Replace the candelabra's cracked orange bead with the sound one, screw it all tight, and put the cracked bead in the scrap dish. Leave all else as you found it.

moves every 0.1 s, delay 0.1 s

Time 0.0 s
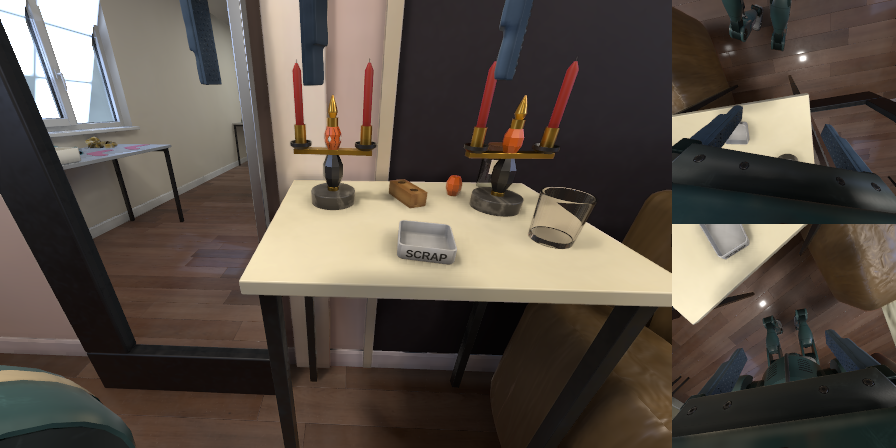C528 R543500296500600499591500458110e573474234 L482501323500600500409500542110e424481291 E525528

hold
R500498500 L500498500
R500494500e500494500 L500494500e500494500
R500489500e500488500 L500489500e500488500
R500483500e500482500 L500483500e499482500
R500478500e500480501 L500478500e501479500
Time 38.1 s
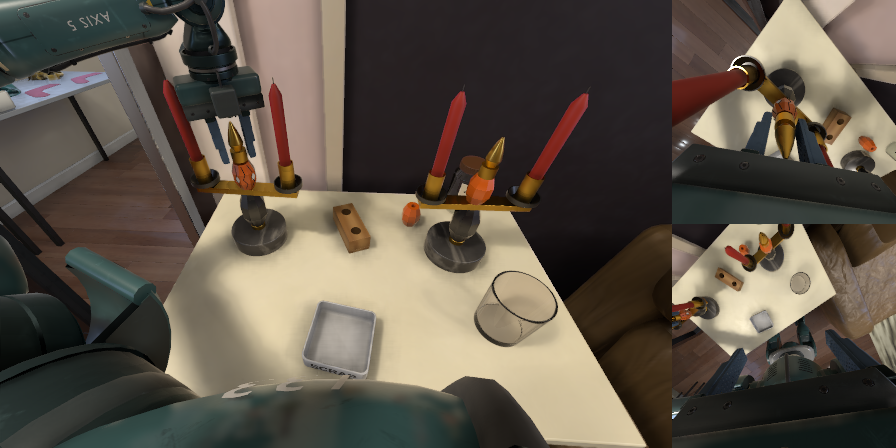C545 R544494298500600499590500457110e574468236 L459563355500600500594500535034e398520312 E526545

L501500500500558500500
L500500500500558500500e500500500
L500500500501558500500
L500500500501558500500
L500501500500559500500
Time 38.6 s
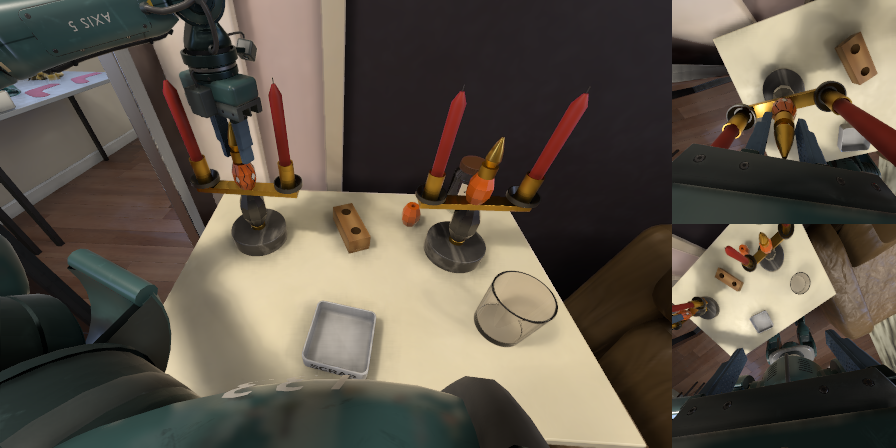C545 R544494298500600499590500457110e573468236 L459563355500600500578500437034e398521312 E526545

L500500500500551500485
L500500500500512500500e500497499
L500500500500469500500
L500500499499446500500
L500500500499441500500
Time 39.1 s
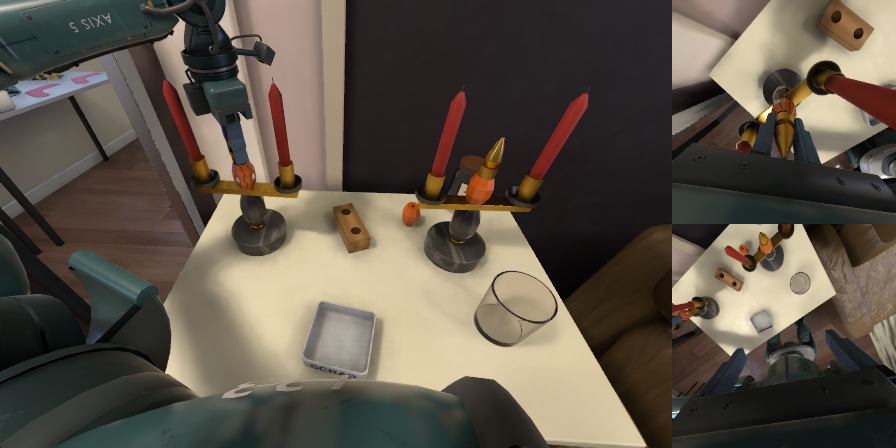C545 R544494298500600500590500457110e573468236 L459563355500600500563500422024e398521312 E526545

L500500500500441500494
L500500500500442500500e499496498
L500500500499442500500
L500500500499442500500
L500500500499442499500
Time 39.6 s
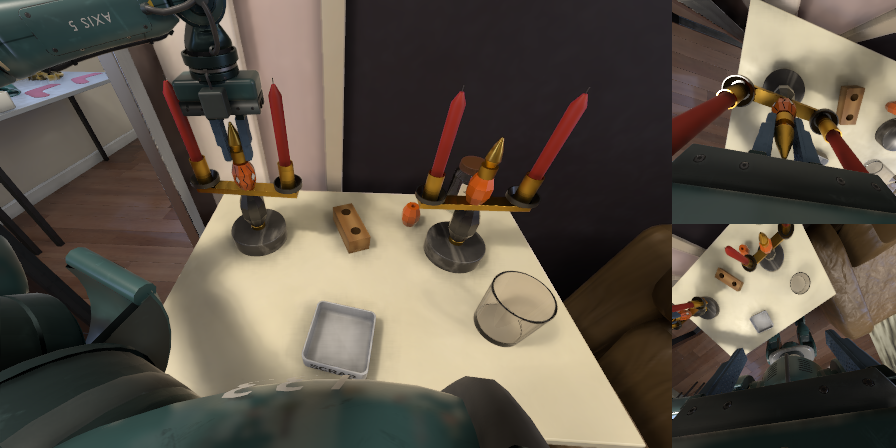C545 R544494298500600500590500457110e573468236 L459563355500600500599500515024e398520312 E526545

L499500500499449499510e499497498
L499500500500488499500
L500500500500530500500
L500500499500553500500
L500500500500558500500
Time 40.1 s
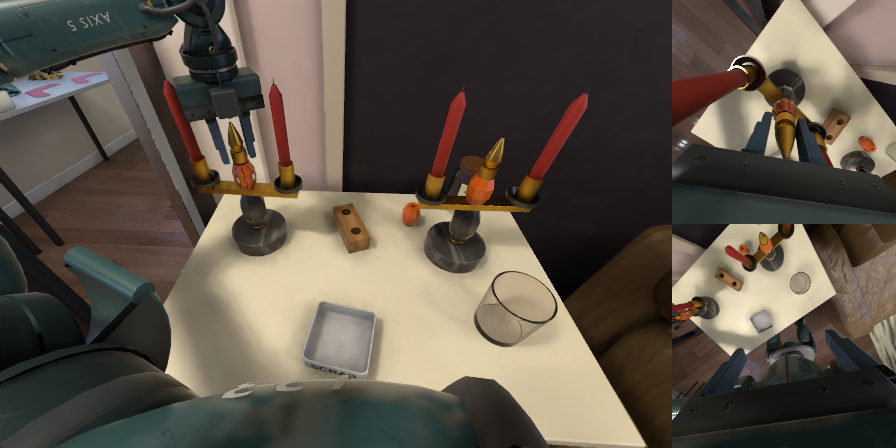C545 R544494298500600500590500457110e574468236 L459563355500600500593500536034e398520312 E526545

L500500500500558500500e500501500
L500500500500559500500
L501499500500559500500
L500500500500558500500
L500500500501558499500e499500499
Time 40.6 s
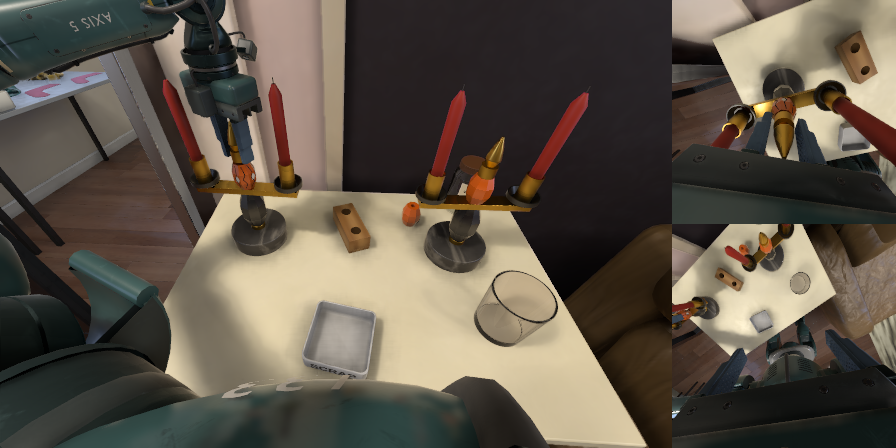C545 R544493298500600499590500457110e573468236 L459563355500600500577500437034e398521312 E526545

L499500500500551499485
L500500500500512500500
L500500500500469500500
L500500500500446500500
L500500500499442500500e500497499
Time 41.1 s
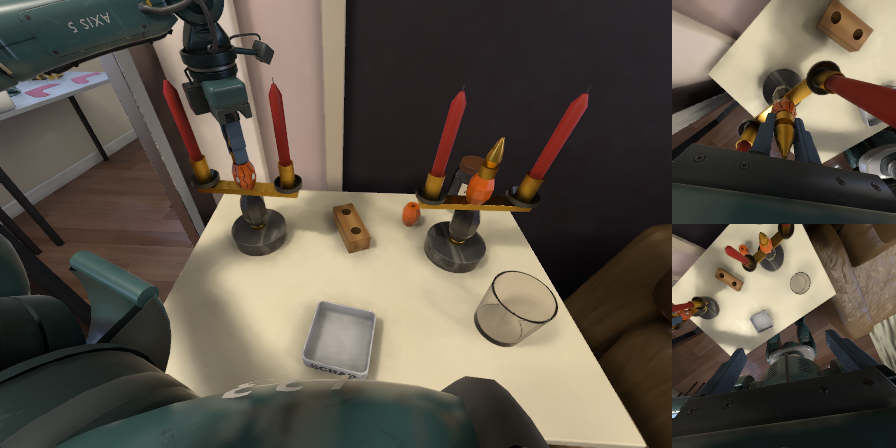C545 R544494298500600499590500457110e573468236 L459563355500600500563500422025e398521312 E526545

L500500500499442500493
L500500500499441500500
L500500500499442500500
L500500500499442500500e500496499
L500500500499442500500
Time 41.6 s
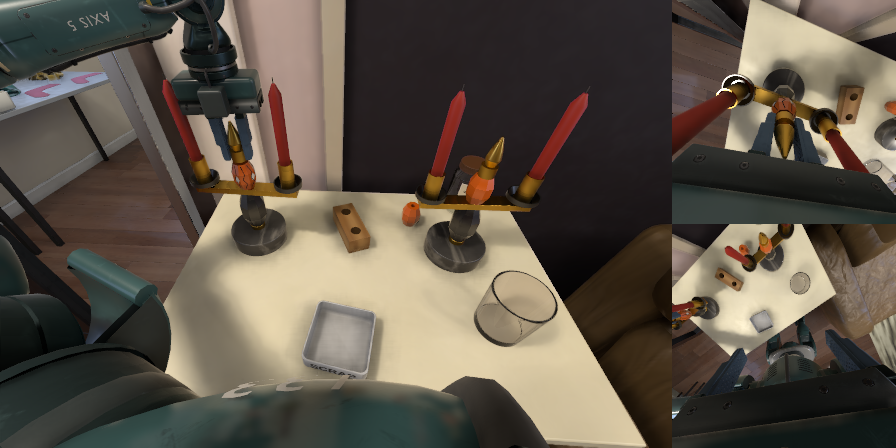C545 R544494298500600500590500457110e573468236 L459563355500600500599500515025e398521312 E526545

L499500500499445500500
L499500500499465500500
L499500500500486500500
L499501500500497500500
hold
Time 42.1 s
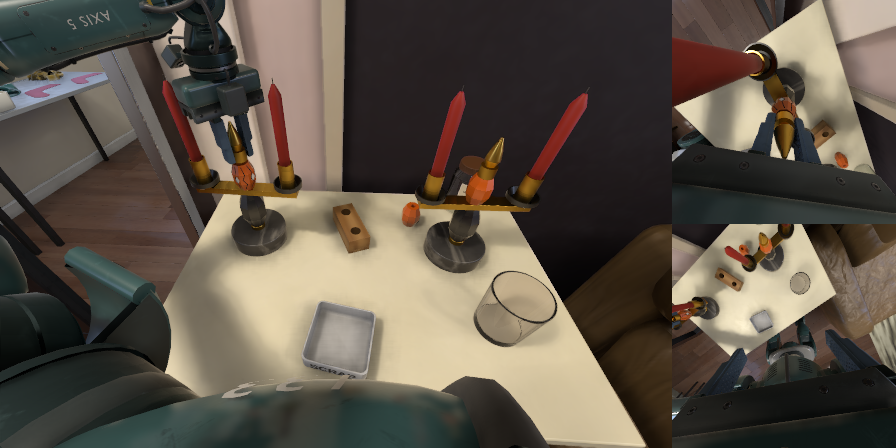C545 R544494298500600500590500457110e573468236 L459563355500600500571500571025e398520312 E526545

hold
L499501500500524500510
L499501500500547500509e499500499
L499500500500558500500
L500499500501558500500
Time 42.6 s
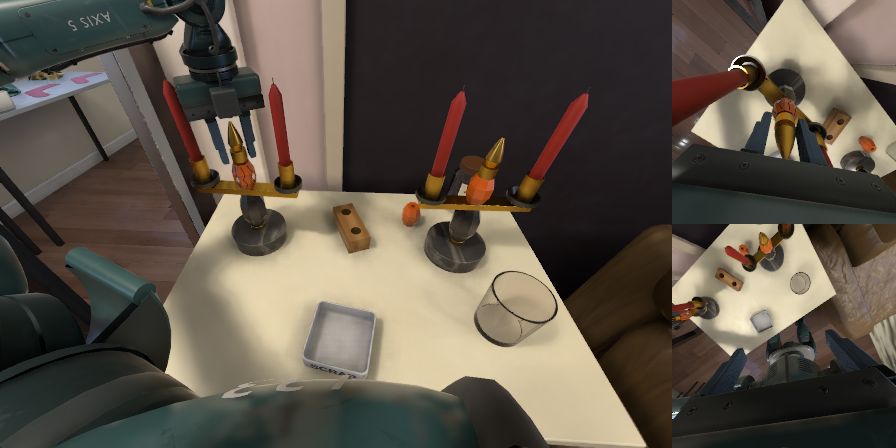C545 R544494298500600499590500457110e574468236 L459563355500600500593500536034e398520312 E526545

L500500500501559500500
L500500500500558500500e500500500
L500500500500559500500
L501499500500558500500
L500500500500558500500
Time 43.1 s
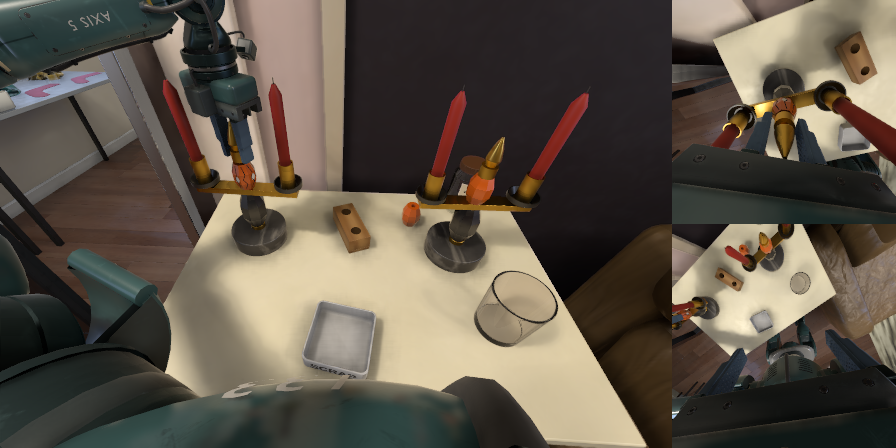C545 R544494298500600499590500457110e573468236 L459563355500600500578500437034e398521312 E526545

L500500500500551500485
L500500500500512499500e499499499
L500500500500469500500
L500500500500446500500
L500500500500442500500
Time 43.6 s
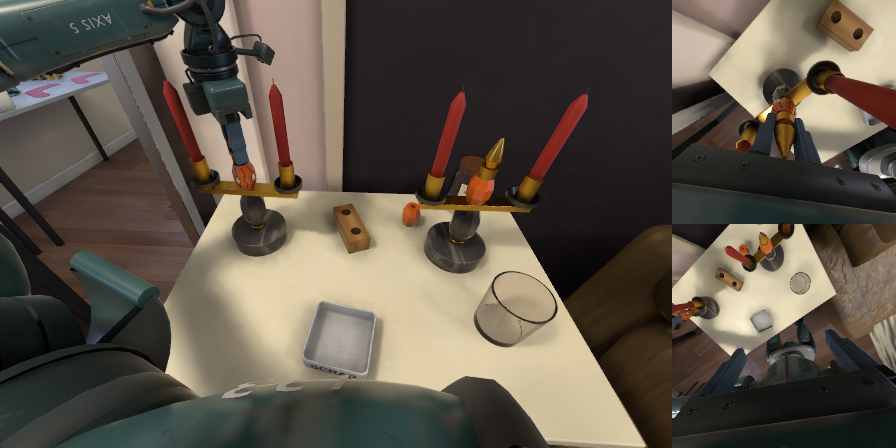C545 R544494298500600500590500457110e574468236 L459563355500600500563500422025e398521313 E526545

L500500500500442500493e500495498
L500500500499442500500
L500500500499441500500
L500500500500442500500
L500500500500442500500
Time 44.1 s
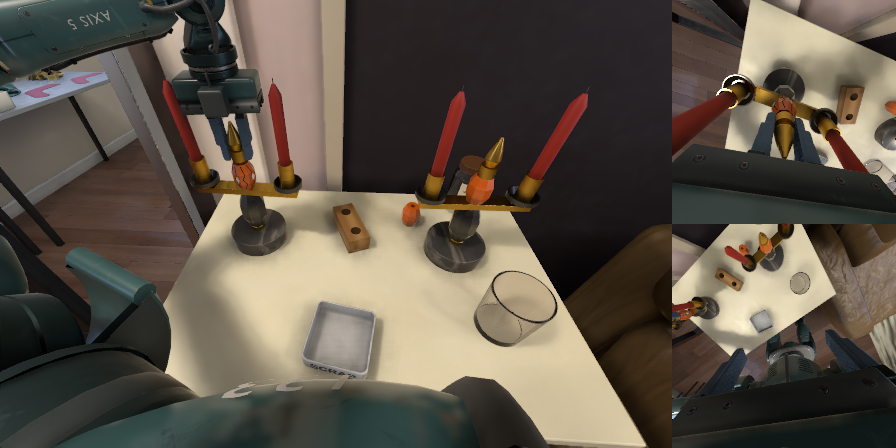C545 R544494298500600499590500457110e573468236 L459563355500600500599500515025e398520312 E526545

L499500500499445500490e500497499
L499499500500464500500
L499497500
hold
L499497500500500500500
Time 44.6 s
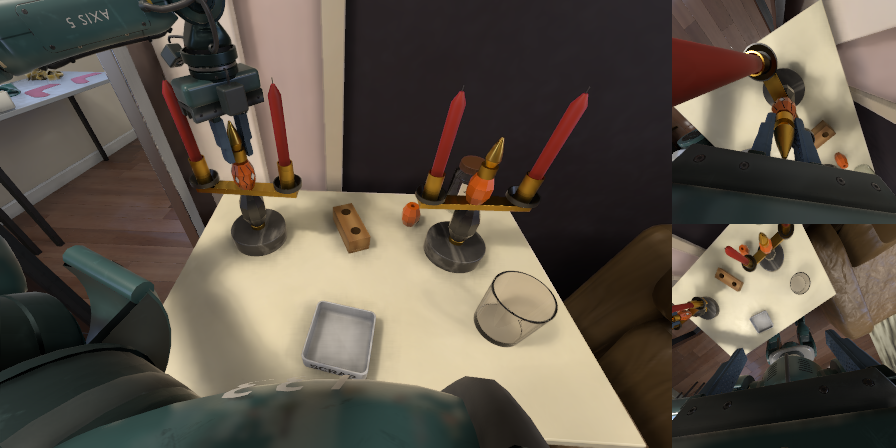C545 R544494298500600499590500457110e573468236 L459563355500600500571500571025e398519312 E526545

hold
hold
L500500500
hold
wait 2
L500499499500523500510
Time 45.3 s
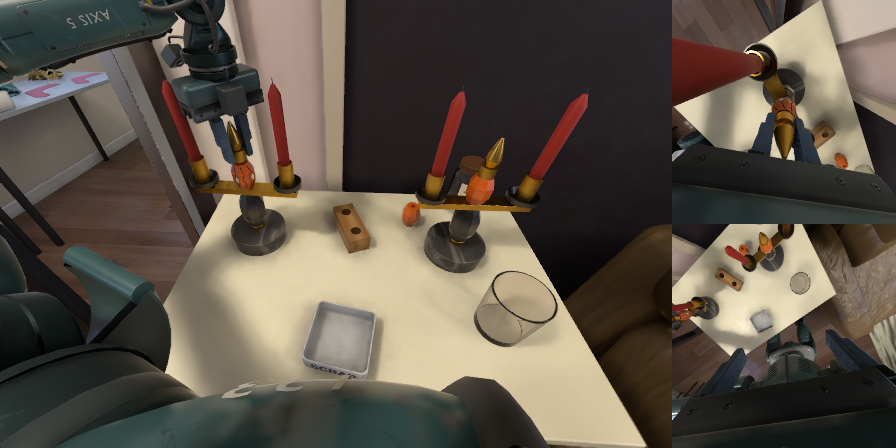C545 R544494298500600500590500457110e573468236 L459563355500600500571500571025e398519312 E526545

L500498499500546500509
L500499500500558500500
L500500500500558500500e500501500
L500501500500558500500
L500500500500559500500
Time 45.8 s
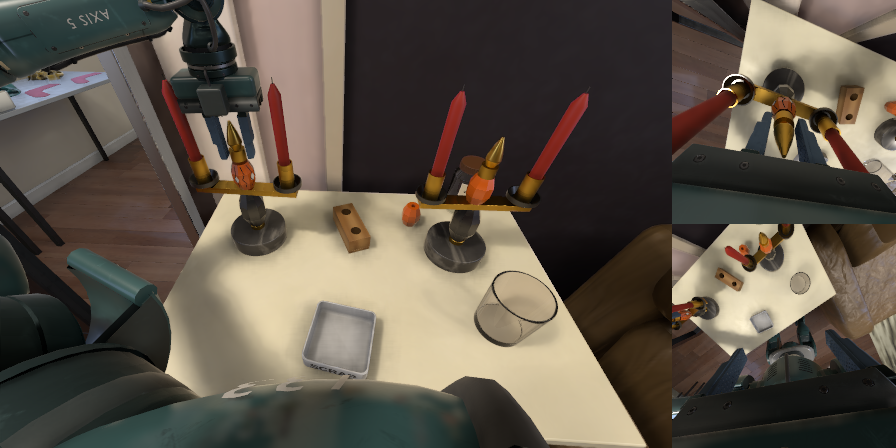C545 R544493298500600499590500457110e573468236 L459562355500600500600500495034e398520312 E526545

L500501500500559500500
L500501500501558500500e499502500
L500501500501558499500
L500500500500551500485
L500501500500512500500e501498500
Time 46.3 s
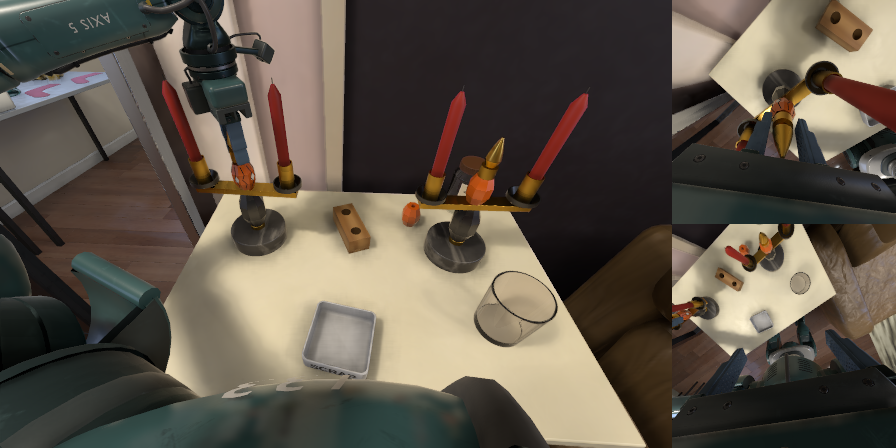C545 R544494298500600500590500457110e573468236 L459563355500600500546500411032e398522313 E526545

L500501500500469500500
L501500499500446500500
L501500499499442500500
L501500500499441500493e500497499
L501500500499441500504
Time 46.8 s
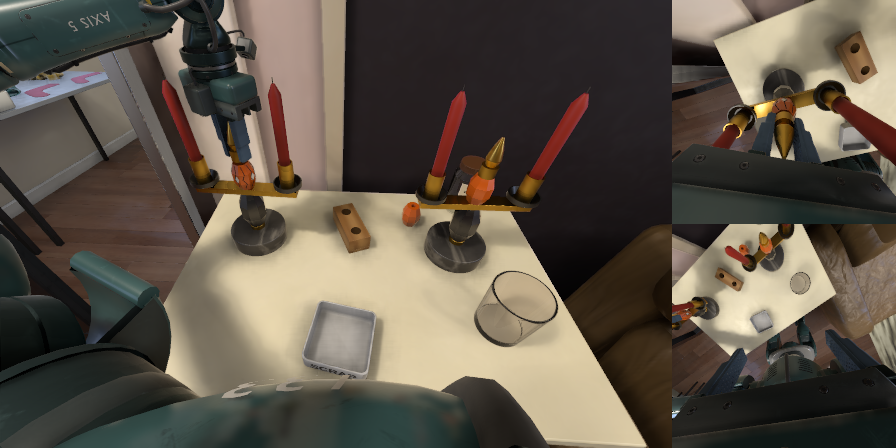C545 R544494298500600499590500457110e574468236 L459562355500600500589500454025e398521312 E526545

L501500500499441500500
L501500500500442499500
L500500500500441499500e499496498
L500500500500445500490
L500499500499465500500
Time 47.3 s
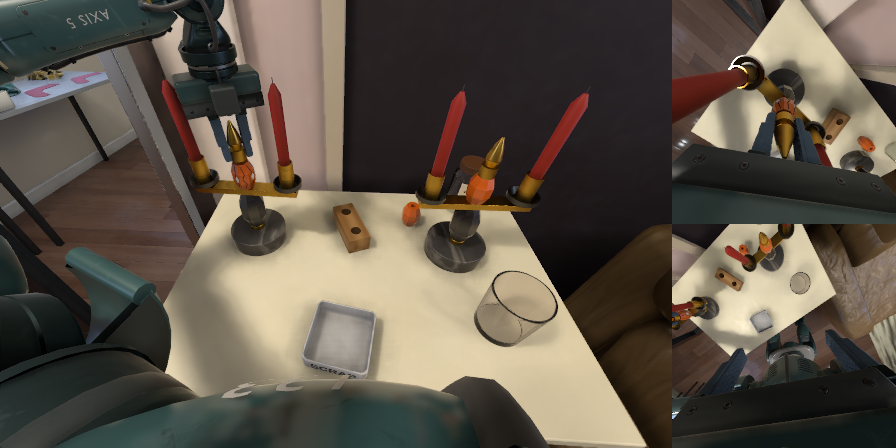C545 R544494298500600499590500457110e573468236 L459563355500600500584500554025e398520312 E526545

L500498500
L500497499500498500500
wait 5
L500500499
hold
hold
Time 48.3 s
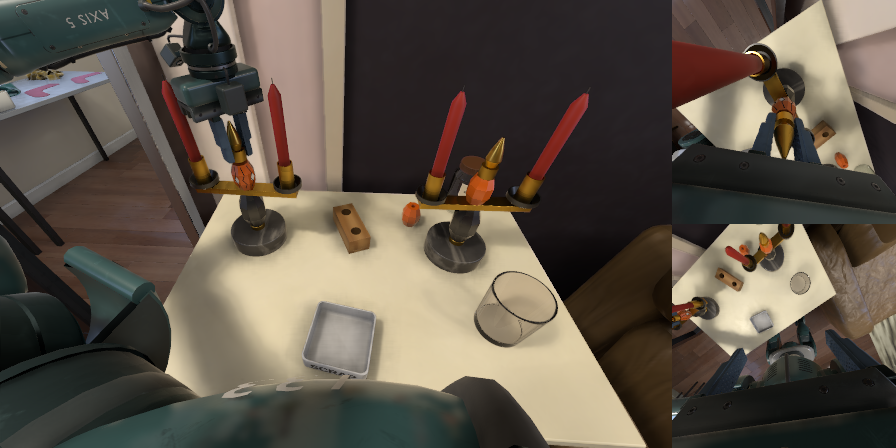C545 R544494298500600499590500457110e574468236 L459563355500600500571500570024e398520312 E526545

hold
L500500500
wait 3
L500499500500523500510
L500498499500546500500
L500498500501557500500
L500500500501558500500e500500500
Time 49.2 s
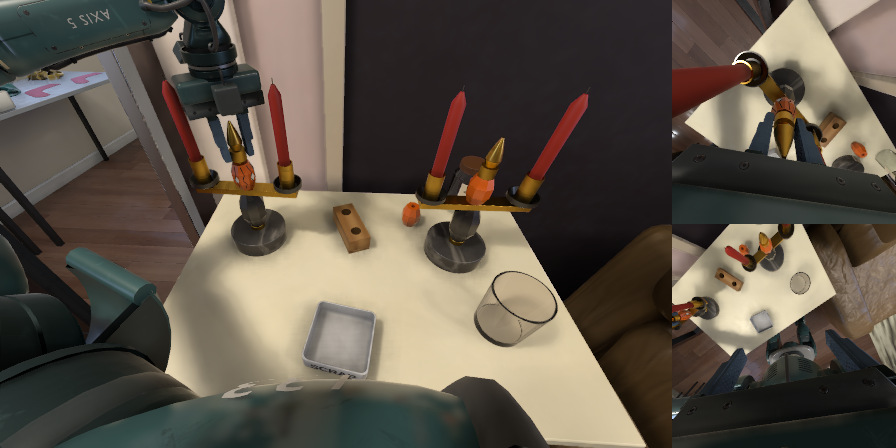C545 R544494298500600499590500457110e574468236 L459562355500600500589500545033e398520312 E526545

L500501500500559500500
L500501500500558500500
L500501500500558500500
L500501500500558500500
L500500500500558500500e499500499
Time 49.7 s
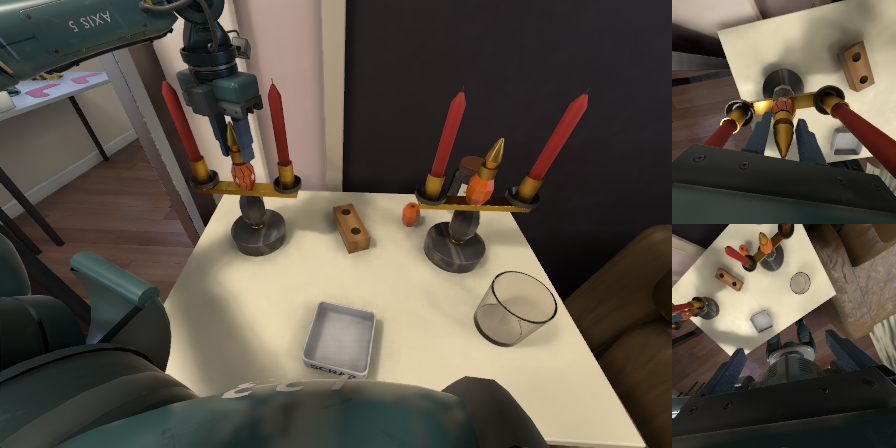C545 R544494298500600500590500457110e574468236 L459563355500600500584500445034e398521313 E526545

L500501500500550500484
L500500500500512499500
L500500500500469500500
L500500499500446500500
L500500499500442500500e500496499
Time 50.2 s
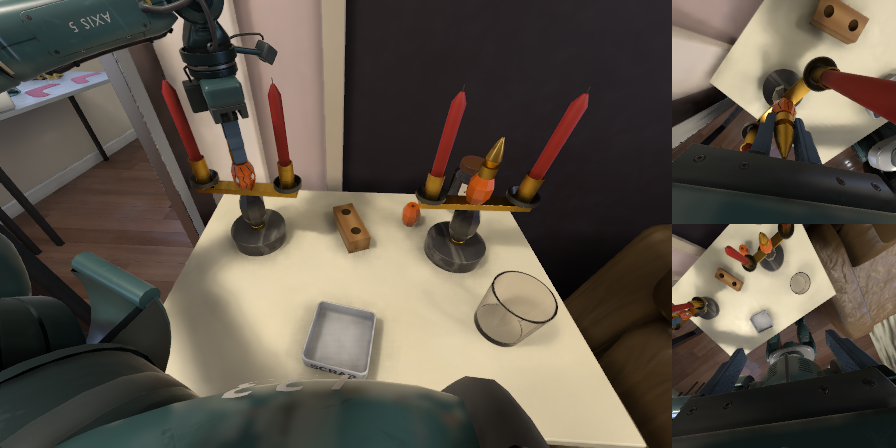C545 R544494298500600499590500457110e573468236 L459563355500600500555500416025e398522313 E526545

L500500500500442500492
L500500500500441500500
L500500500499441500500
L500500500499442500500e500497499
L500500500500442500500
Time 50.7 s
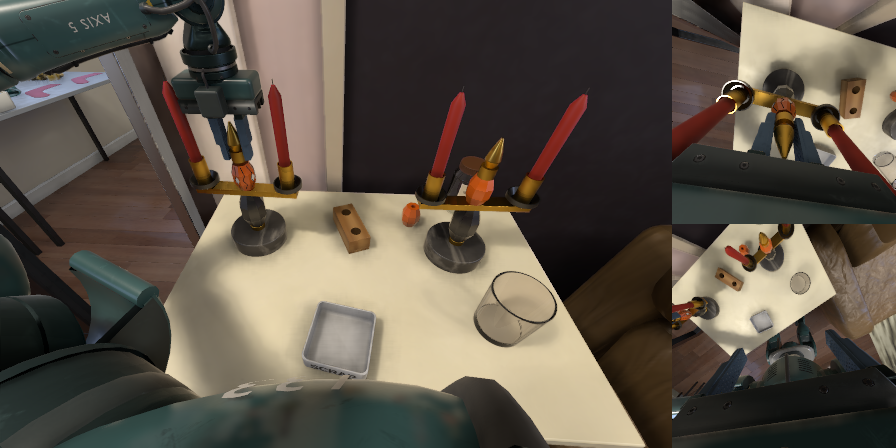C545 R544494298500600500590500457110e574468236 L459563355500600500600500505025e398521312 E526545

L500500500500445500490
L500498500500465500500
L500497500500486500500
hold
hold
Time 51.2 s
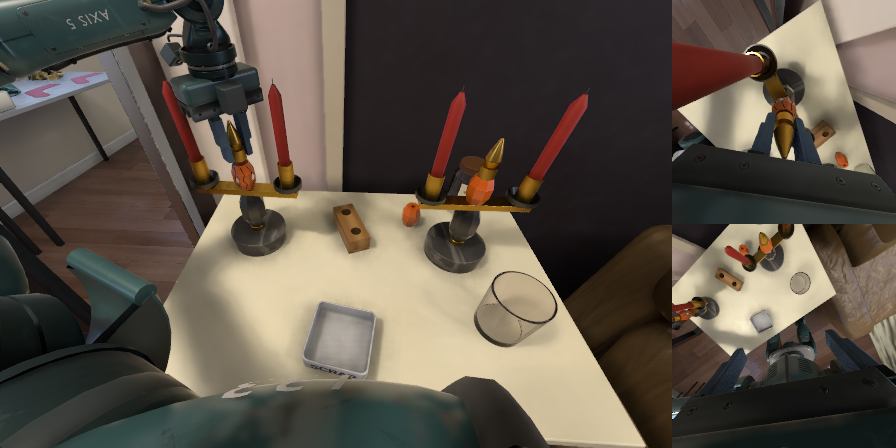C545 R544494298500600499590500457110e574468236 L459562355500600500571500571025e398520312 E526545

hold
L500491500
L500480499500501500500
L501467497e505485499
L503462492500501500500
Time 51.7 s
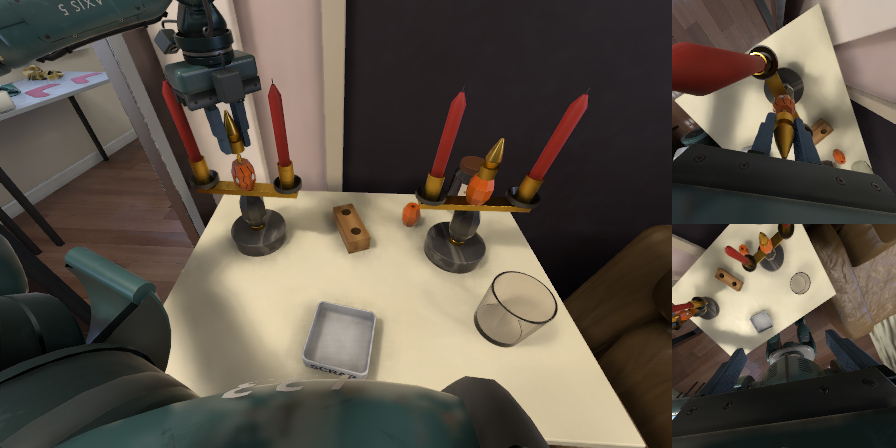C545 R544494298500600499590500457110e574468236 L459557355500600500571500570025e398519312 E526545

L507473479
L511492465499501500500
L514507454499502500500
L515516450
L516525451
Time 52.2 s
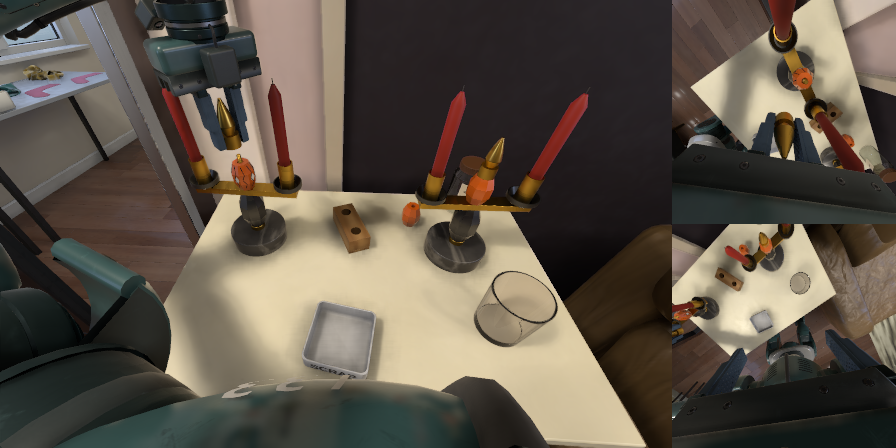C545 R544494298500600499590500457110e574468236 L464550339500600500573500569025e398515310 E526545

L514533455499501500500
L511543464499502500500
L508550475e497511501
L505555486499501499500e496513501
L502557494500501499500e498513502
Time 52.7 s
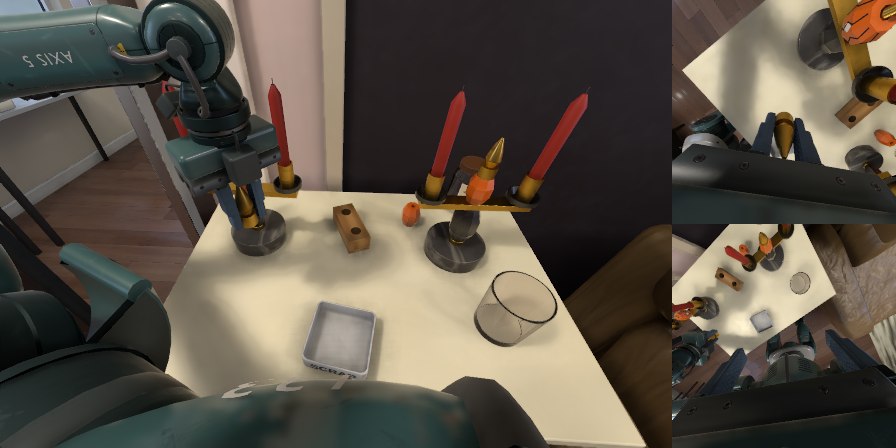C545 R544494298500600499590500457110e574468236 L470570320499600500574500567025e396520310 E526545

L501558498500501500500e499514505
L500558499500501500500e502517507
L500556500500501500500e505521509
L500553500e505523509
L500541500501501500500
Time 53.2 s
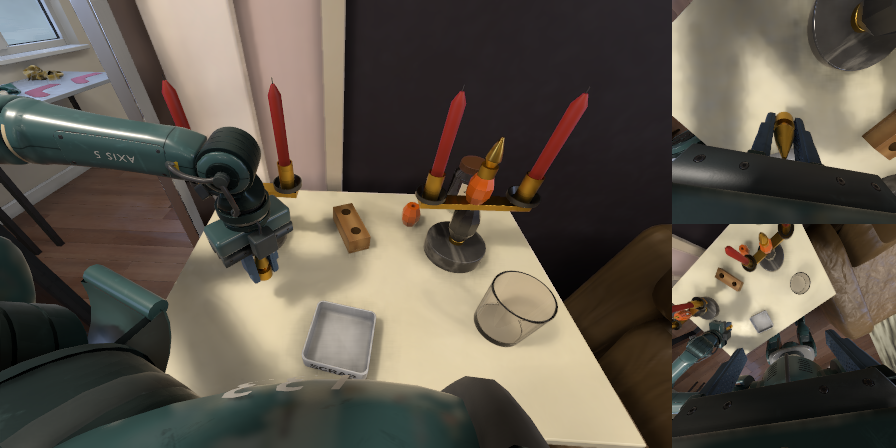C545 R544494298500600500590500457110e573468236 L470601319500600499575501566025e397529313 E526545

L500527500
L500515500
L500508500
L500505500
L500503501
